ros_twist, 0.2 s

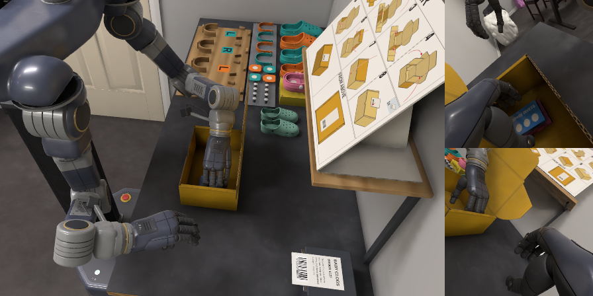R 339 -321 903, 42 17 -89, 74 50 45, 41, tips 15 19 124, 21 75 125, 4 75 126, -12 75 122, -27 77 109. L 376 -80 823, 0 -4 -100, 1 100 -4, 65, tips 15 -7 125, 21 -87 126, 3 -87 125, -13 -87 121, -27 -90 109. Base. Camera 467 -688 1618, -7 68 -73, 99 12 2

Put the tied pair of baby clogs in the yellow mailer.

right_twist: {linear: {x: 0.000, y: 0.000, z: 0.000}, angular: {x: 0.00, y: 0.00, z: 0.00}}
right_gripper: {position: 0.041}
right_thumb: {thumb_x: 0.000, thumb_y: 0.000, thumb_z: 0.000}
right_index: {index_x: 0.000, index_y: 0.000, index_z: 0.000}
right_middle: {middle_x: 0.000, middle_y: 0.000, middle_z: 0.000}
right_ring: {ring_x: 0.000, ring_y: 0.000, ring_z: 0.000}
right_little: {little_x: 0.000, little_y: 0.000, little_z: 0.000}
left_twist: {linear: {x: 0.009, y: 0.101, z: 0.163}, angular: {x: -0.18, y: -0.17, z: -0.03}}
left_gripper: {position: 0.089}
left_thumb: {thumb_x: 0.000, thumb_y: 0.033, thumb_z: 0.000}
left_index: {index_x: 0.000, index_y: -0.031, index_z: 0.001}
left_middle: {middle_x: 0.005, middle_y: -0.034, middle_z: 0.000}
left_ring: {ring_x: 0.000, ring_y: -0.036, ring_z: 0.000}
left_little: {little_x: 0.000, little_y: -0.027, little_z: -0.011}
cmd_vel: {linear: {x: 0.000, y: 0.000}, angular: {z: 0.00}}
